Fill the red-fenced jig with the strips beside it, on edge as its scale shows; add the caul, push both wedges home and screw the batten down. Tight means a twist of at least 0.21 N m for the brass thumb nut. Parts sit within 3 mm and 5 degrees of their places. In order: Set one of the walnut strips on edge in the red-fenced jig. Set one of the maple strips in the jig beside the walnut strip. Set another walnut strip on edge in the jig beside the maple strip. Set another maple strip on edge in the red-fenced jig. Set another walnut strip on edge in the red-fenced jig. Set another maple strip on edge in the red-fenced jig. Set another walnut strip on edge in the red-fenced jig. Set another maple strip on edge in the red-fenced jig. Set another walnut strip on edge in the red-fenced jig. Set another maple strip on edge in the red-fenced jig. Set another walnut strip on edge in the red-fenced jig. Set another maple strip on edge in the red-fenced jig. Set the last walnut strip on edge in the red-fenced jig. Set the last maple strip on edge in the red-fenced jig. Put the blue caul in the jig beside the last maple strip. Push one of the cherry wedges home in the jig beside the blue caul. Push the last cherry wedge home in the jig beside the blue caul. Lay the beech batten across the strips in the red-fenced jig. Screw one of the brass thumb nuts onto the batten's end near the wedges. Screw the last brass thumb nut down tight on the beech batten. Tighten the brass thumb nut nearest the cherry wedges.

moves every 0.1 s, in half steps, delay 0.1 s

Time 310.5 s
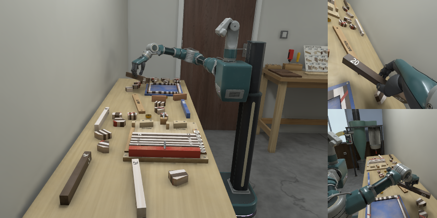C519 R461595708486598488424482437015t515532625i523562626m507562626r490542556l478541551e558568762

B500523500
B500529500
B500535500
B500540500
B500545500
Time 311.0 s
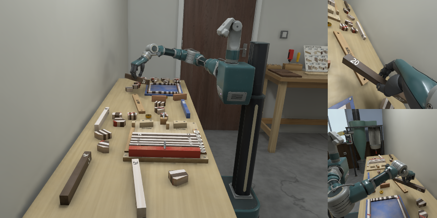C519 R461595691486598489424482437015t515532625i523562626m507562626r490542556l478541551e558567744

B500550500
B500555500
B500559500
B500562500
B500565500
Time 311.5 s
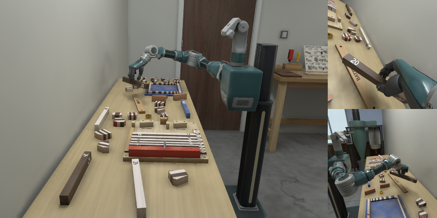C519 R461595663486598489424482437015t515532625i523562626m507562626r490542556l478541551e557567720

B500568500
B500570500
B500571500
B500572500
B500572499
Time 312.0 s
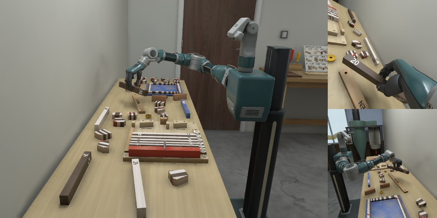C519 R460595625486598489424482437015t515532625i523562626m507562626r490542556l478541551e557567683

B500572499
B500571500
B500570500
Rt500515495m499492497 B500567500
B500565500
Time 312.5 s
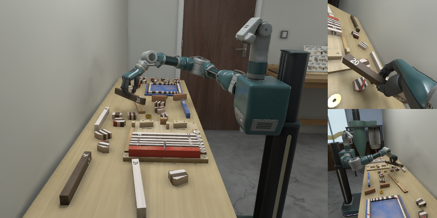C519 R460595587486598489424482437015t515532625i523562626m507562626r490542556l478541551e557568643

B500561500
B500558500
B500554500
B500549500
B500544499
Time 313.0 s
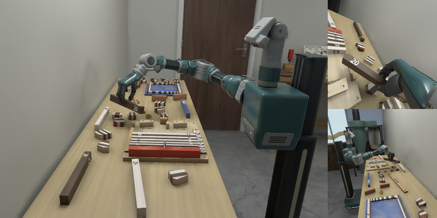C519 R459595552486598489424482437015t515532624i523562626m506562626r490542556l478541551e556568605

B500539500
B500533500
B500527500
B500521500
B500515500
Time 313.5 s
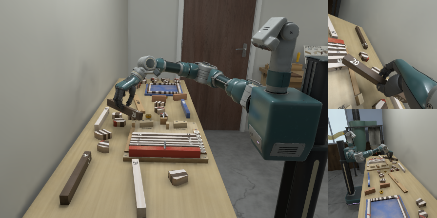C519 R459595535486598489424482437015t515532624i523562626m506562626r490542556l478541551e556568588

B500508500
hold
hold
hold
hold
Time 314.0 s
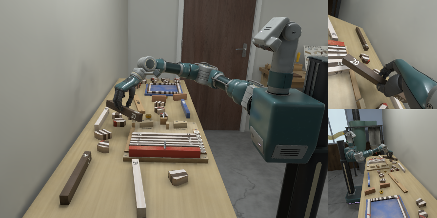C519 R459595533486598489424482437015t515532624i523562626m506562626r490542556l478541551e556568586

hold
R523498493499488502500
R546498488496474505500
R572498482492462506500
R586498476489452507500
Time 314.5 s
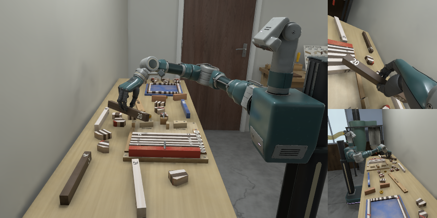C519 R468595531486598483437478426015t515532624i523562625m506562626r490542556l478541551e561570589

R593500475489448507500
R594500473487446506500
R594500473488444504500e530510510
R591504474489446502500e523506508
R580526476489454501500
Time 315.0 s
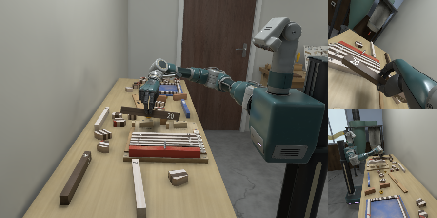C519 R493596523492594468481467408015t515532624i523562625m506562626r490542556l478541551e570574593

R565554482490462499500
R540560488494476498500
R515548494
R505528497498498499500
R503512499
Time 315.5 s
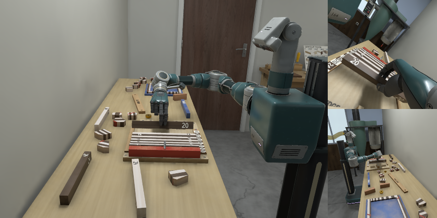C519 R502608521499593462498462407015t515532624i523562625m506562626r490542556l478541551e573578593

hold
hold
hold
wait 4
R507514485502498501500
R513526473503498503500
